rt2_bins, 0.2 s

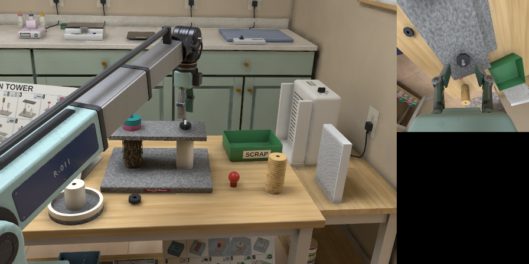R 788 -377 939, 0 0 -100, 90 -44 0, 53. Base. Camera -460 -279 1405, 91 -10 -39, -10 -99 3

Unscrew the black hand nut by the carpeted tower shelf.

0 128 128 122 128 128 128 114 128 128 128
